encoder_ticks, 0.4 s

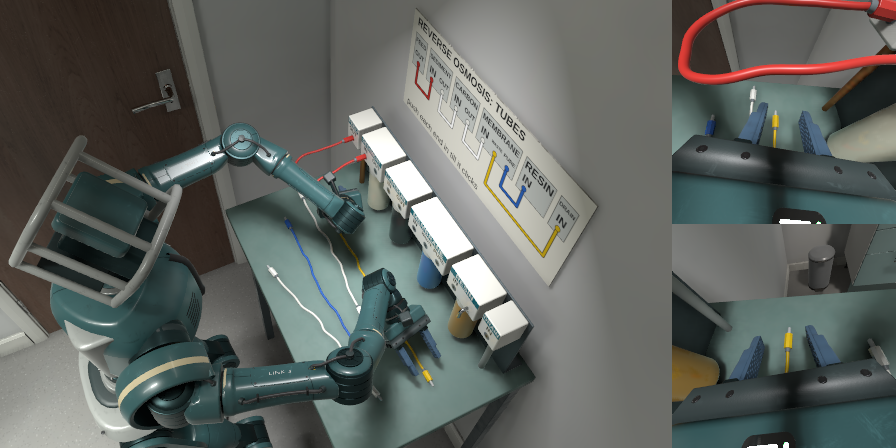R joints 87 21 -115 74 -125 104 135, 563 -285 53, 18 -81 -57, -98 -21 0, 59. L joints 95 10 -119 69 -114 107 137, 566 216 105, 17 81 -56, 98 -20 0, 45. Torso joints 398. Base. Camera 146 -666 1339, 26 52 -82, 90 -44 0
3039,2282,740,2887,622,3227,3584,59,3126,2157,696,2839,756,3267,3603,45,398,0,0,2048

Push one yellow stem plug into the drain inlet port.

3029,2279,739,2874,619,3221,3586,28,3126,2157,696,2838,757,3267,3603,45,398,0,0,2048
